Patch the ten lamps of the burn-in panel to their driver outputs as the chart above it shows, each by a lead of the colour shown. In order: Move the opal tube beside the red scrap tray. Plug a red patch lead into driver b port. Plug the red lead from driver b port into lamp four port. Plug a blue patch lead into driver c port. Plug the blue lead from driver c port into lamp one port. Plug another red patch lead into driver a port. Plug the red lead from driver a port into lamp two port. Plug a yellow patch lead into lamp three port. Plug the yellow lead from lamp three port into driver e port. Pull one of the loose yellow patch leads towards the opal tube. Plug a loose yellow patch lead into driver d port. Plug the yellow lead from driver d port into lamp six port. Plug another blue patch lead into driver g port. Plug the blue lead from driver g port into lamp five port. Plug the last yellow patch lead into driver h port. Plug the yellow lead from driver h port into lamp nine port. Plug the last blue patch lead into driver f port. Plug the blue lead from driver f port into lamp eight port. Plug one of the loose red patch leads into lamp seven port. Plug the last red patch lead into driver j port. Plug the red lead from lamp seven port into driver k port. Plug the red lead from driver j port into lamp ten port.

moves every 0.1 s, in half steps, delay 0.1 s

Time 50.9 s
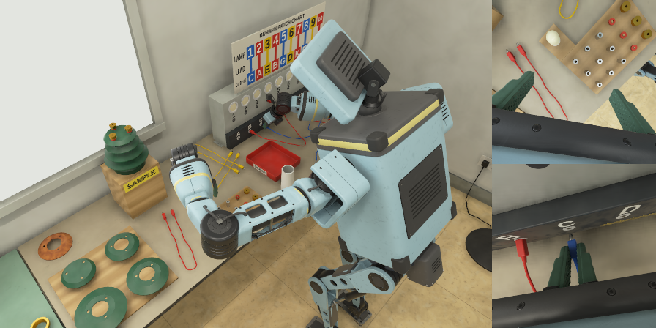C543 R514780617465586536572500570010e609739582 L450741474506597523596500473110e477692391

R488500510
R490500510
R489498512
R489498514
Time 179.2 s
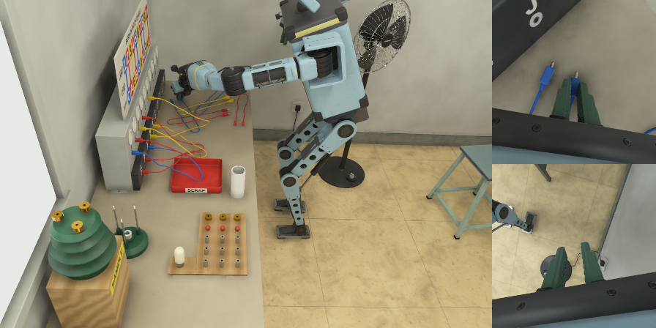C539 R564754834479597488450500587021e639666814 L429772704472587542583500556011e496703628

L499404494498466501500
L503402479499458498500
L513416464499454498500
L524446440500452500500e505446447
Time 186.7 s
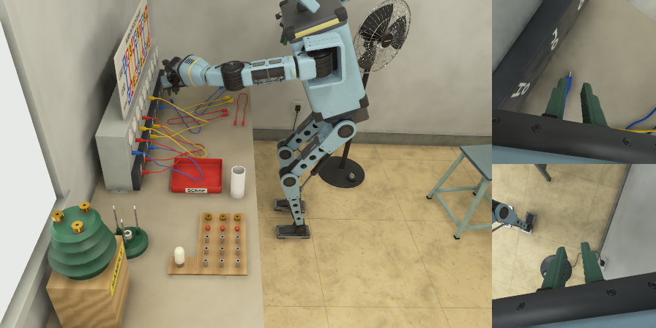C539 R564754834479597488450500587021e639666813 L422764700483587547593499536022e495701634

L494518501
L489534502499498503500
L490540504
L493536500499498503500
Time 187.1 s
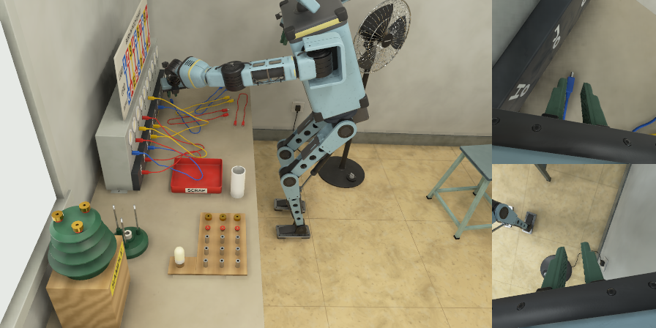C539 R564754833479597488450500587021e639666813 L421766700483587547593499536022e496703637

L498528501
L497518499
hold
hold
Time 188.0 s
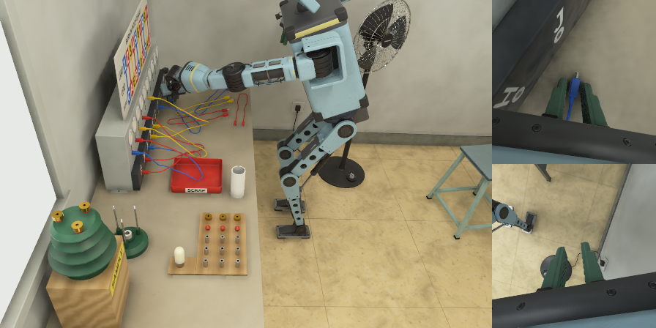C539 R564754833479597488450500587021e639666813 L420774700481587546593501538022e497707642

hold
hold
hold
hold
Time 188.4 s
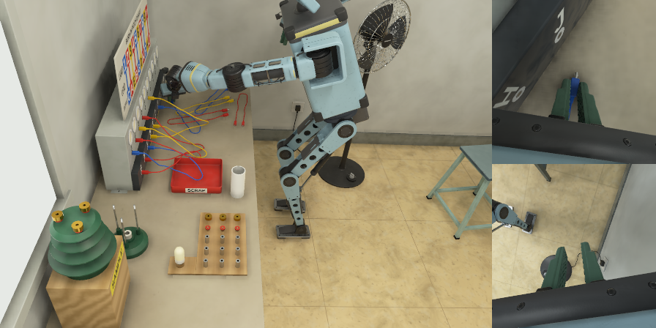C539 R564754834479597488450500587021e639666813 L420774700480587546592501538011e497707642

hold
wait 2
L503474498500498500500
L508448497500494500500e487466445
L517430497500484500500
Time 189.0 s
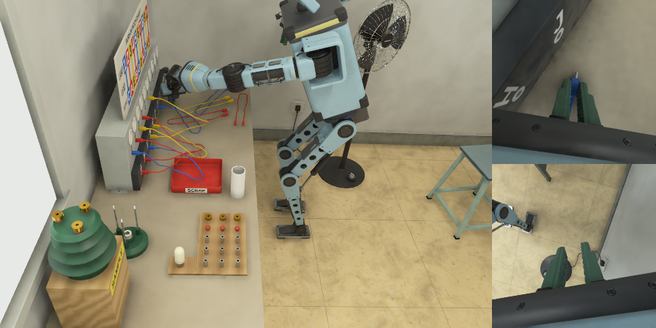C539 R564754834479597488450500587021e639666813 L420772700480587546592501539011e497706639

L527426498499476498500
L530418491499470498500
L531412478501462497500e498424436
L525418456501454497500
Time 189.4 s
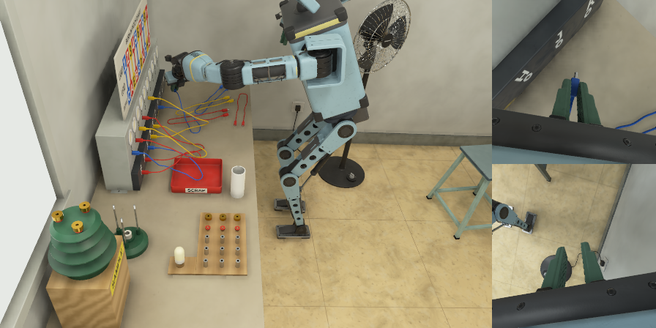C539 R564754834479597488450500587021e639666813 L425755699472587541584501554011e494693624

L510438428499452498500
L494462407499452498500
L481480397499450498500
L474490394499450498500e517480452
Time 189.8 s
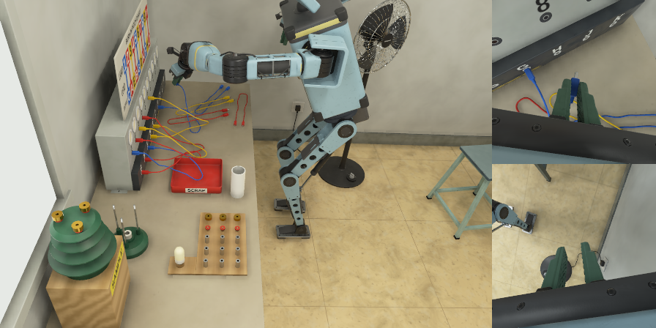C539 R564754834479597488450500587021e639666813 L428741685460587530560500580011e497681610

L474494394500452500500e516482457
L475494391500452500500e517488459
L474496387499454498500e520492460
L476498390499460498500e515496467
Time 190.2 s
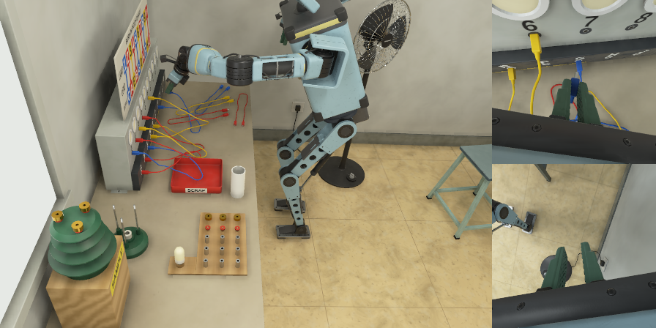C539 R564754834479597488450500587021e639666813 L422739661453587514527500596011e501677599

L477500402499468498500e514498473
L479504424500476500500
L483510450498486501500
L489514471
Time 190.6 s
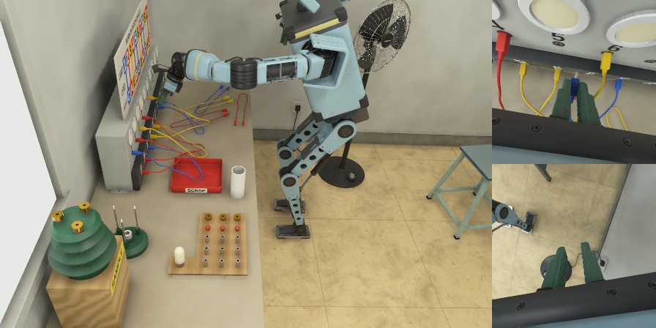C539 R564754833479597488450500587021e639666813 L418740640452588502502499600011e504677593

L494508490
L499502498
hold
L500500500
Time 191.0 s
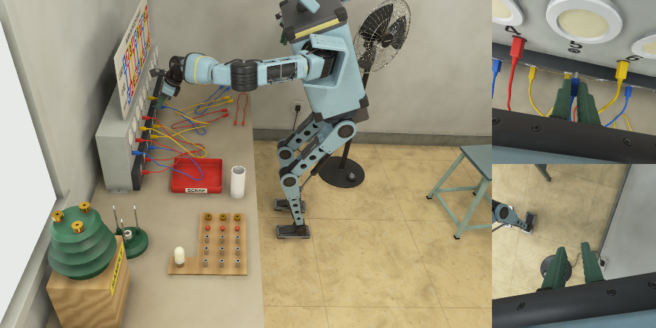C539 R564754834479597488450500587021e639666813 L416741636452588500500500600011e504678592

hold
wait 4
L491500494501498502500
L484500489501496502500
L479500489
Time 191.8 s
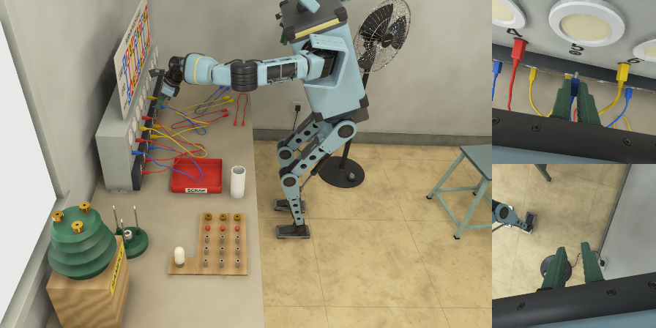C539 R564754834479597488450500587021e639666813 L415741635451587500499500600011e504679593

L478498495501498502500
L480498498
L483500499
L486500500
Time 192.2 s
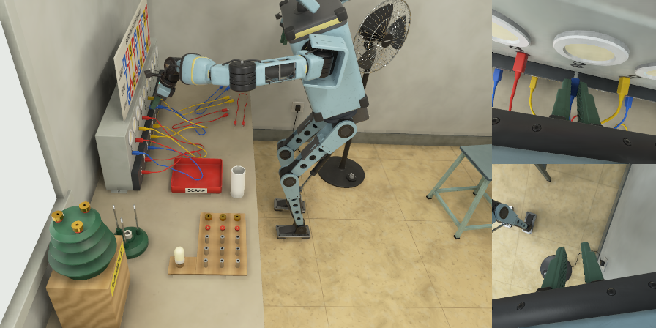C539 R564754834479597488450500587021e639666813 L411741634451587499497499600011e503680595

L486500500
L484500501
L482500502
L483500503
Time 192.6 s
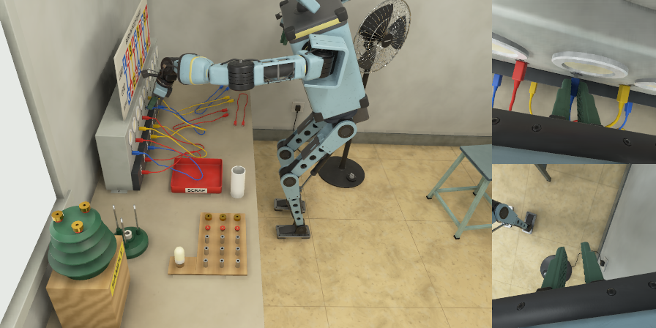C539 R564754833479597488450500587021e639666813 L408741633451587499497499600011e501681598

L482500502
L483500503
hold
hold
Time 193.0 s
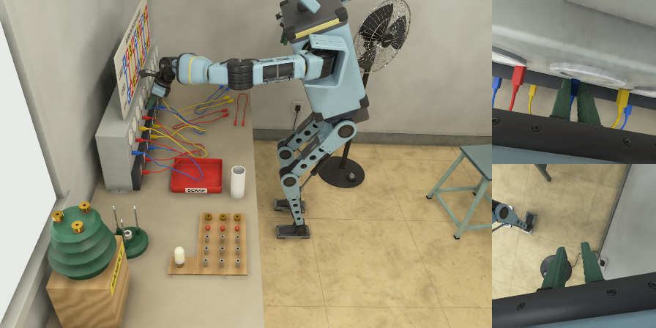C539 R564754833479597488450500587021e639666813 L407741633452588499497500600011e500681600

L498500504
L504500502
L505500504
L505500504
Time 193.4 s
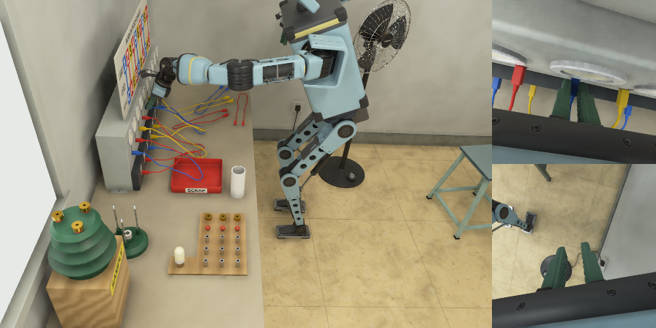C539 R564754833479597488450500587021e639666813 L407741633450587499497499600011e501681598

hold
hold
L500500500500500500500
hold
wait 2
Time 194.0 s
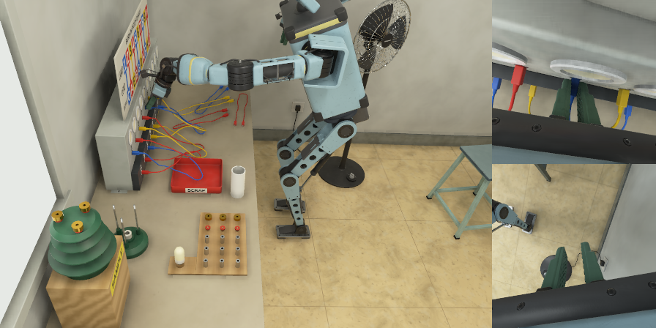C539 R564754834479597488450500587021e639666813 L407741633450587499497500600011e501681598

L503500501500500500514
L503500501500500500511
L500498500
hold
L507494500
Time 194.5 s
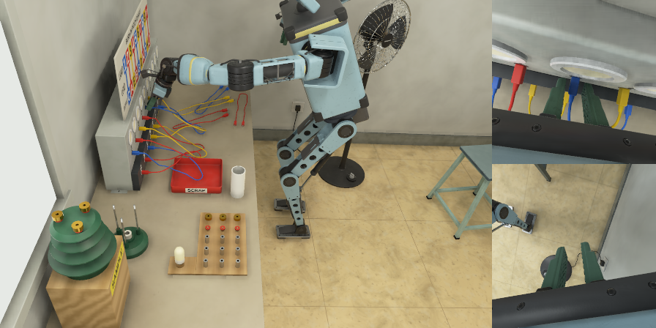C539 R564754834479597488450500587021e639666813 L407741633450587499497500600025e501681598

L530480503499502498500
L553464505501508497500
L571456515502522499500
L577466530500536500500e536476445
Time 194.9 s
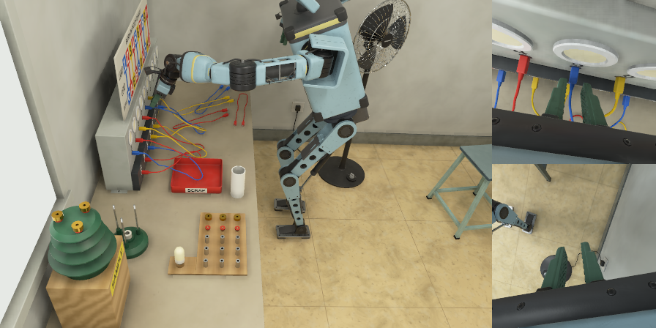C539 R564754834479597488450500587021e639666813 L413737634451587500500500600022e504678593

L572490552500546500500e526488463
L563510564502552499500e513502480
L557522568501556497500
L553522566501556497500
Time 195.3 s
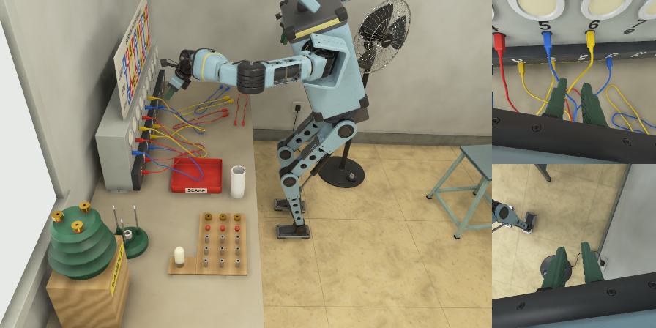C539 R564754834479597488450500587021e639666813 L428734644453587516531500595022e510676584

L551522563502556499500
L547520560503556501500
L546520559502556499500
L548518558502556499500e490514514
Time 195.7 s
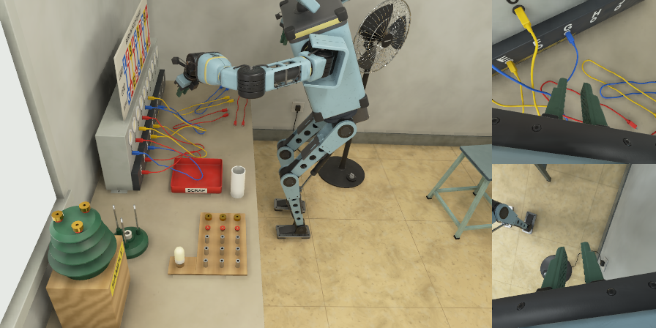C539 R564754833479597488450500587021e639666813 L439738658464587534568499573022e510680583

L546518556500558500500e489514516
L547518553500558500500e487518520
L546518551502556499500e484522524
L546518551502556499500e484522527
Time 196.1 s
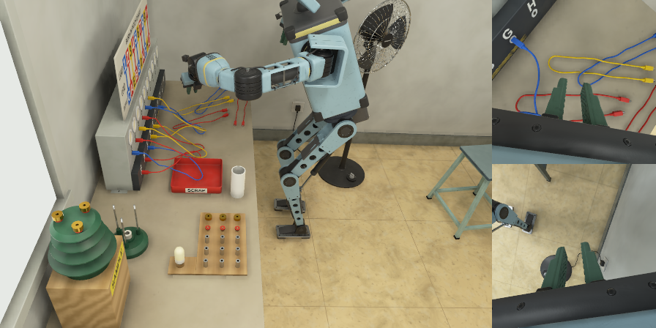C539 R564754834479597488450500587021e639666813 L449742671482587546593499538022e507683587

L548518550500556500500e482522532
L548518550500556500500e481522538
L548518550502558499500e480522543
L548518550502556499500e478520549
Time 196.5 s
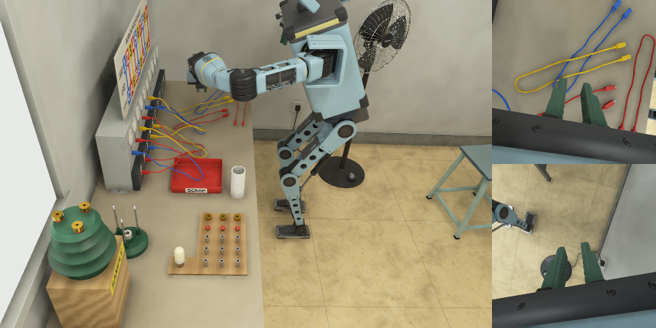C539 R564754833479597488450500587021e639666813 L460746682503587550600499496022e503688594

L551520551501556502500e479520553
L552520553501556502500e479520558
L552520553500556500500e481518564
L553522554500554500500e482518570
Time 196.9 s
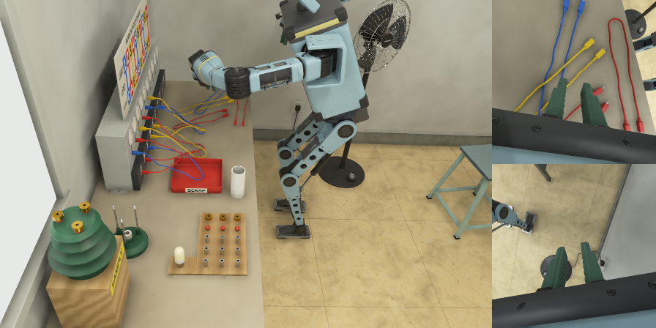C539 R564754833479597488450500587021e639666813 L470751694523586545589500454022e499693606

L552524557500554500500e485518575
L554528556502550499500e489520577
L548530550502542499500
L537532541500532500500
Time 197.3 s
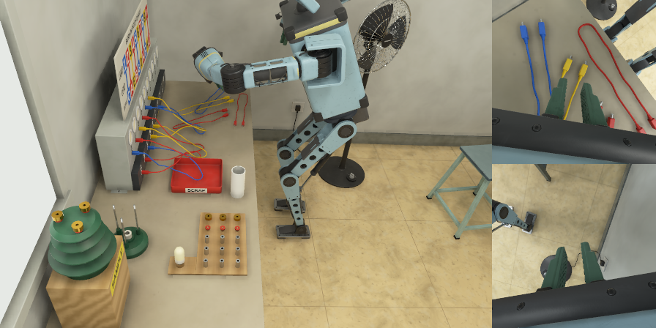C539 R564754834479597488450500587021e639666813 L482756706539586532563500422022e495697622

L522534524500518500500
L512526511
L504514502
hold
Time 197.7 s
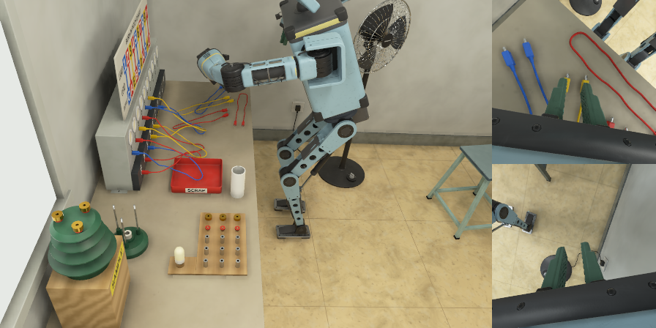C539 R564754834479597488450500587021e639666813 L488763713544586525550500414022e495701631

hold
hold
L497518507499502503500
L494534513
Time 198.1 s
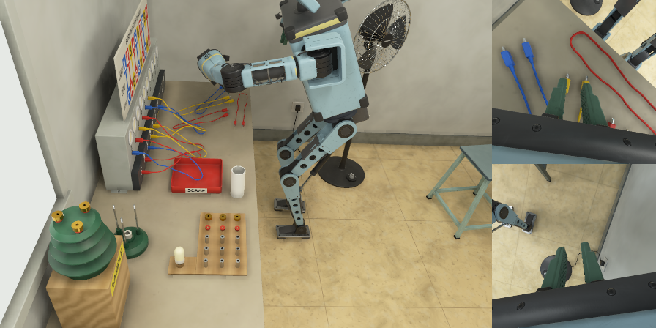C539 R564754834479597488450500587021e639666813 L487764713544586525550500414022e495701631

L496540512
L494538506
L497530502e502510511
L498518501
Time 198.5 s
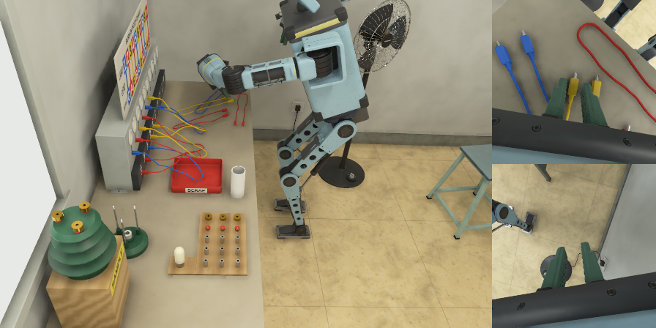C539 R564754834479597488450500587021e639666813 L486772715543587525550500413022e497706635

L500508500
hold
hold
hold
L500500500500500500478
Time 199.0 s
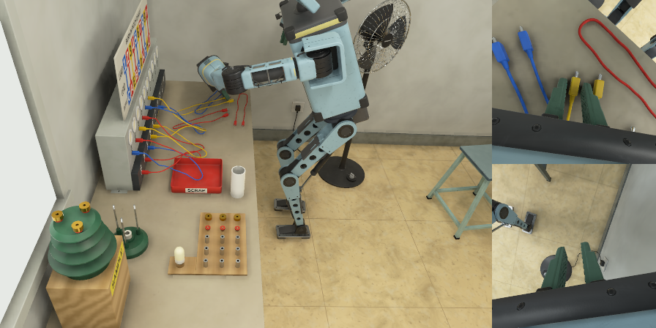C539 R564754834479597488450500587021e639666813 L486774715543587525550500413022e497706635

hold
hold
hold
hold
hold
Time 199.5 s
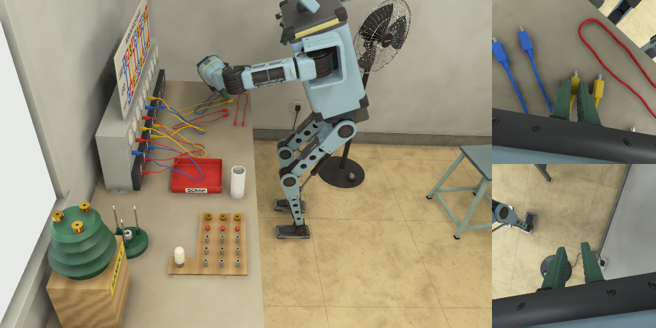C539 R564754834479597488450500587021e639666813 L486774715543587525550500413011e497706635

L498478501500494500500
L496456500500486500500
L483448496500470500500
L472450494500452500500
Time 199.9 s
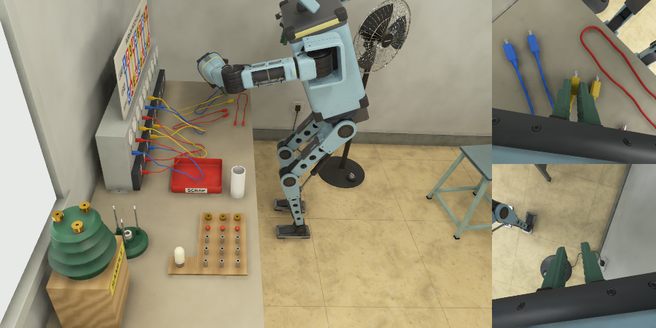C539 R564754834479597488450500587021e639666813 L486769715542587527554500416011e496704633

L461458491500444500500e496470448
L458470489500444500500e499472453
L455480488500444500500e502480458
L452488487500442500500e503484463
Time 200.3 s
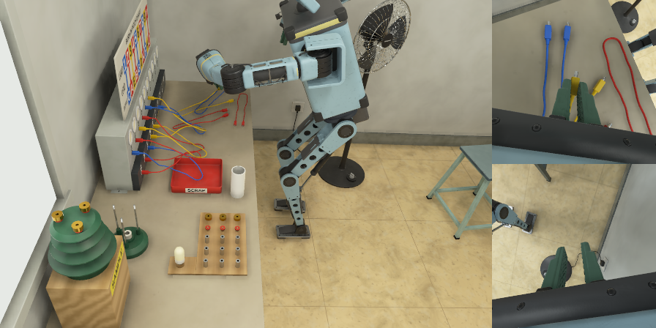C539 R564754833479597488450500587021e639666813 L477760713526587542585500448011e495698623

L451494486500442500500e502484466
L453496485500442500500e503484470
L453496485500444500500e502482477
L453498485500444500500e503480482
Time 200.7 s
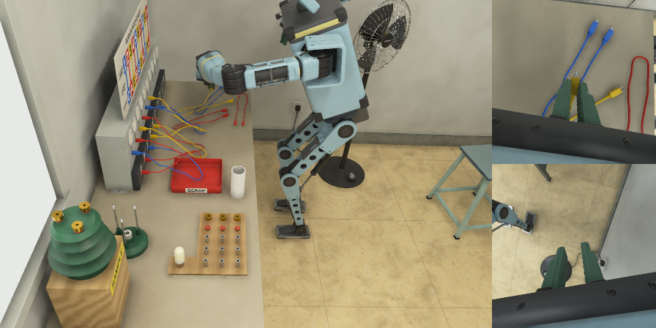C539 R564754833479597488450500587021e639666813 L466758709505587550599500489011e496695615

L454500484500442500500e500480488
L453500482501442502500
L455500481501442502500
L455498481498442501500
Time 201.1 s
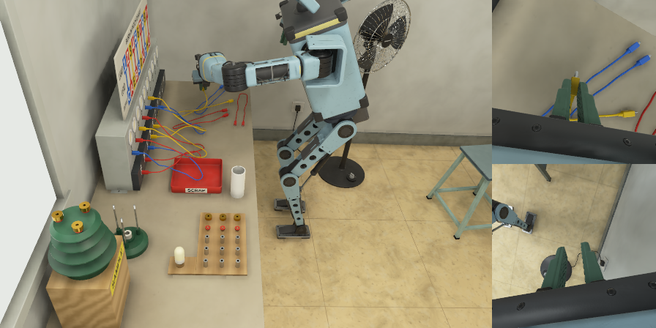C539 R564754834479597488450500587021e639666813 L456758705483586548595500532011e496691612

L455500481498442501500
L453500482500442500500
L452500480500442500500e495496519
L454502479500442500500e494496525
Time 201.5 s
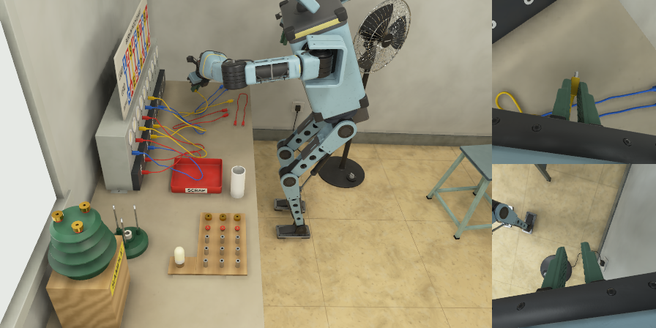C539 R564754834479597488450500587021e639666813 L448758702467586538576500565011e496689613

L452502480501442502500
L452506480501442502500
L448510481500442500500
L449514482498444501500
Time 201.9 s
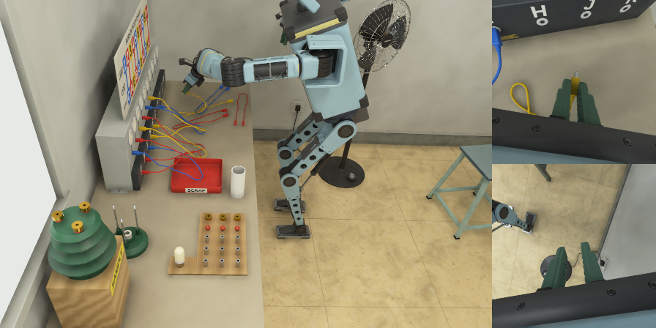C539 R564754834479597488450500587021e639666813 L437758697454586521541500591011e495690619

L452516487498450501500e496512554
L456518490501460502500e498512550
L462518493501476502500
L472516496500490500500
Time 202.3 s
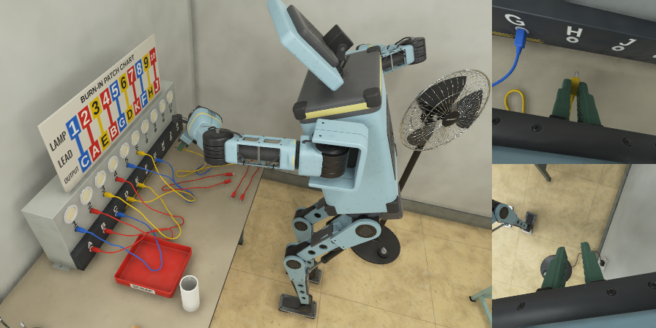C542 R615732635477597494477500597021e680644594 L442740540452586516530500595011e489671460

L486510504
hold
L500500500
hold
hold
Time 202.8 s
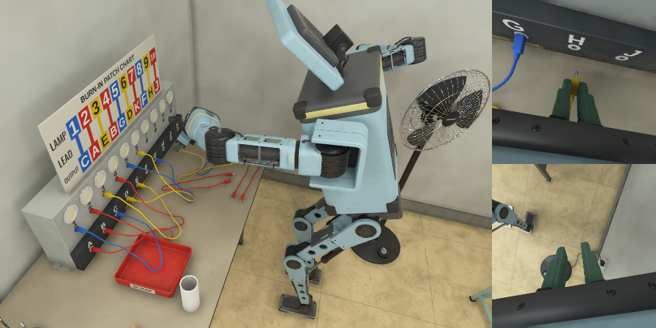C542 R615732635477597494477500597021e680644594 L439742541451586515528500596011e490673464

hold
L487502497500498500500
L474504493500496503500
L470504498
L473502500
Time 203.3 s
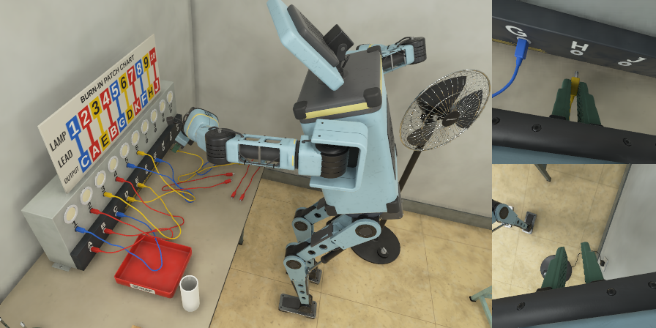C542 R615732635477597494477500597021e680644594 L436743540451586514527500596011e491674464

L479498506
L483498507
L485500505
L486500504
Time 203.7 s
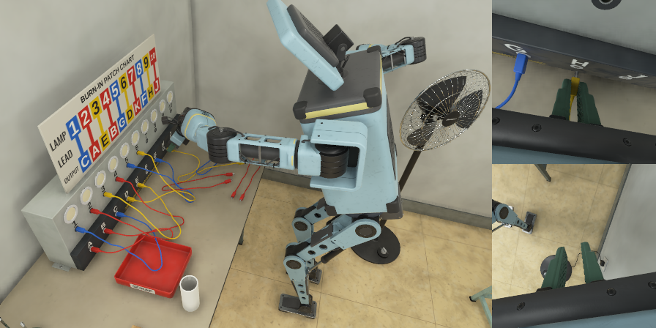C542 R615732635477597494477500597021e680644594 L431743541450586514527500596011e492675467

L486500504
L483500507
L483500507
L482500505501500501500
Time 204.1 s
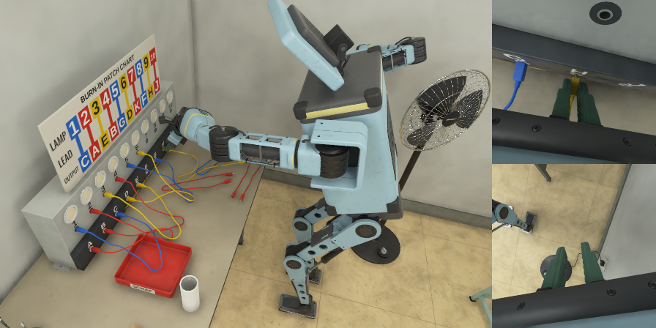C542 R615732635477597494477500597021e680644594 L429743541451586513526500596011e493676470

L485500505
hold
hold
hold
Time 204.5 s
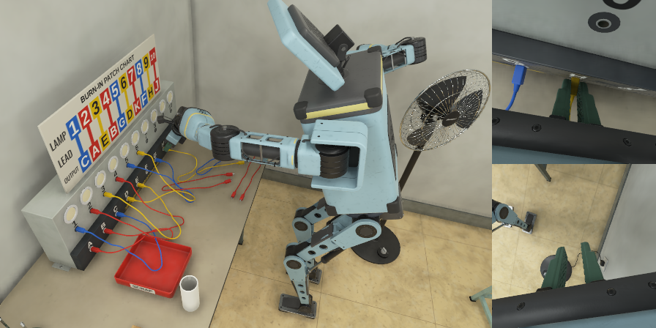C542 R615732635477597494477500597021e680644594 L428743541451586513526500597011e494676472

L497500503
L503500500
L506500500
hold
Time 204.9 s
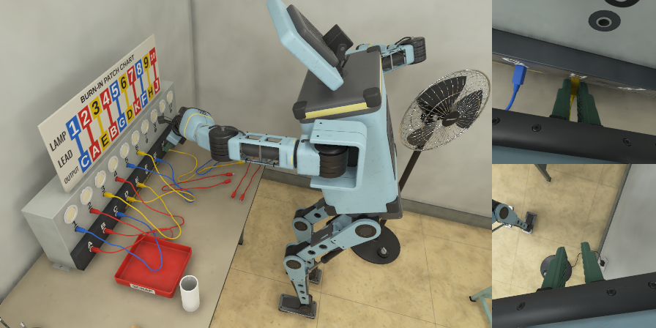C542 R614732635477597494477500597021e680644594 L428743541450586513526500596011e493676470

hold
L500498500500500500500
hold
hold
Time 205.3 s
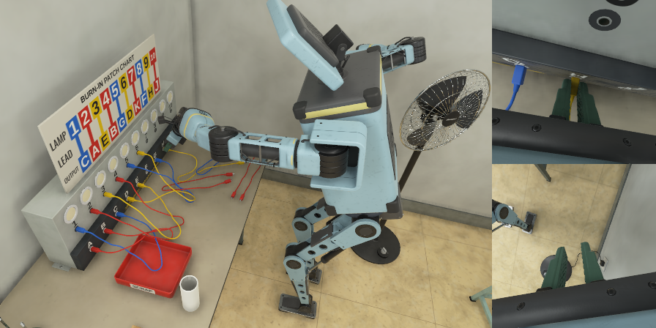C542 R615732635477597494477500597021e680644594 L428743541450585514526500596011e493676470

hold
L500500500
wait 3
R497500497500498500500 L500500500500500500514
R481500486500490500500 L500500500500500500511
R460502473499478501500 L504498498
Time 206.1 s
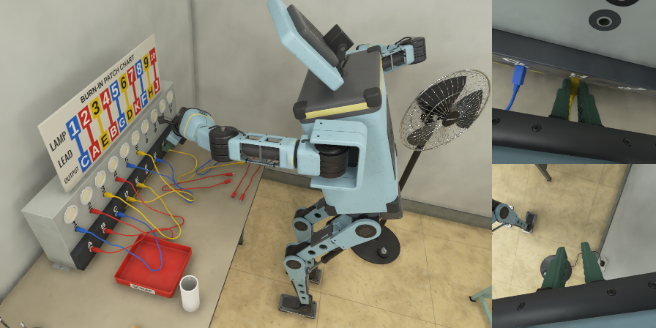C542 R614732634477597494477500597021e680644594 L428743541450585514526500596012e493676470

R441502458499464504500 L521484494
R427502446499454504500e479514545 L542466489
R427502446499450504500e474518554 L561446482500506497500
R435502450497448503500e467516559 L573434474498512496500
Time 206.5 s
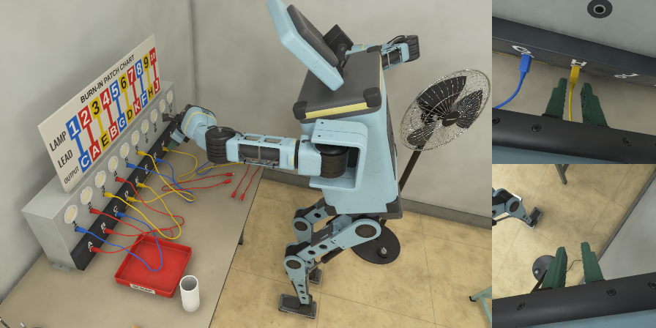C542 R600732624477596486449500586021e677645601 L434738540450585514527500596022e491673465

R437502450497448503500e459516562 L572430454497516495500
R436504452496446504500e453520565 L565438432497522492500
R438502453496444504500e446520567 L547448411497526492500
R440500453496444502500e436522569 L533466393495528490500
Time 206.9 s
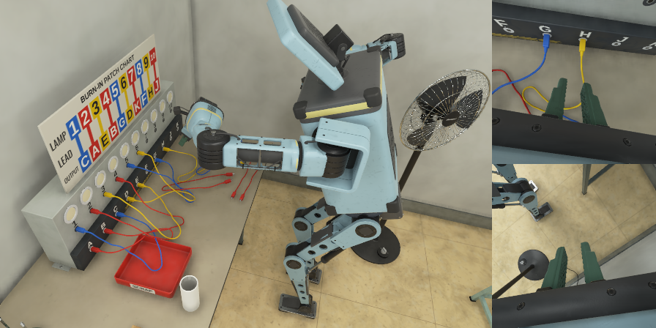C542 R587733613482595475419500558021e668649615 L449723528456587520541500591022e486662446

R443500455496444502500e425524567 L521476385495530490500
R445502457496444502500e423526563 L515480383495530490500
R446502458496444502500 L515482383495532490500
R446502458494444500500 L515482383494534489500
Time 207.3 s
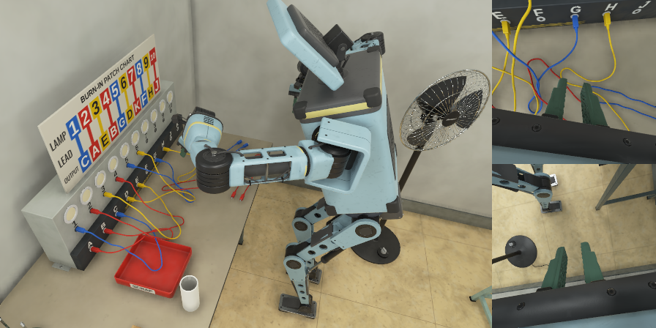C542 R576733605493594468403500524021e652654630 L454718507464590525557500582022e489657419

R448502459494444500500 L513482383492534491500e547488392
R448502459494442500500 L513482383493532493500e553488400
R448500459496442499500 L514480382493532493500e559496406
R449500461496444499500 L514480382493532493500e563500414
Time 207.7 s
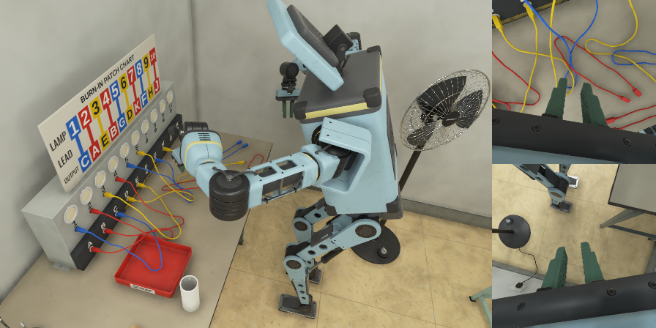C542 R565734596508593464402500480021e630660640 L458714481476593528576500565022e499655395

R449502461496444499500 L512482380493532493500e563498425
R448502462494444498500 L514480379493532493500
R445502462496444496500 L512480380493528493500
R447502461497444497500 L512482380493526496500
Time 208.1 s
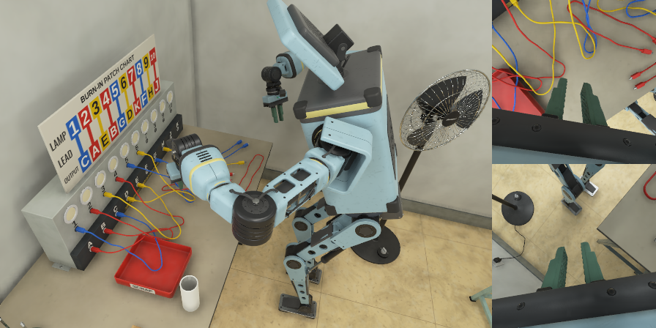C542 R554734587525591467420500440021e604666644 L461709455486595527589500545022e513655378

R445500462497444497500 L512482390494522498500
R444500461498444496500e383512469 L510484407494518498500
R441502461498444496500e384508459 L506490430496512499500
R439502460498446496500e388506449 L504494453497506497500
